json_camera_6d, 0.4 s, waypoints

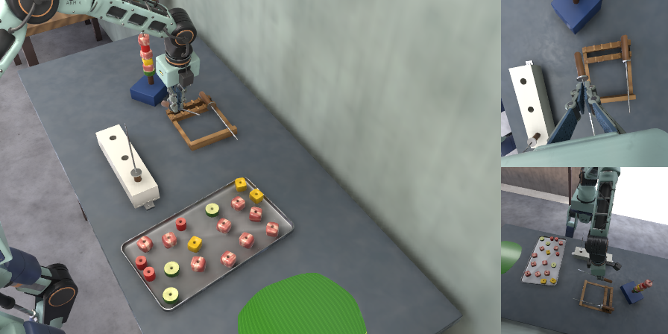R -204 -174 1417, -14 53 84, 81 -43 40, 3. Base. Camera 1042, 1 -68 -73
{"arm": {"position": [-0.204, -0.174, 1.417], "rotation": [-0.572, -0.734, 0.366, 0.808, -0.428, 0.405], "gripper": 0.003}, "base": [0.000, 0.000, 0.000]}

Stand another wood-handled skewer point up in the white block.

{"arm": {"position": [-0.261, -0.155, 1.360], "rotation": [-0.666, -0.382, 0.640, 0.733, -0.490, 0.472], "gripper": 0.000}, "base": [0.000, 0.000, 0.000]}
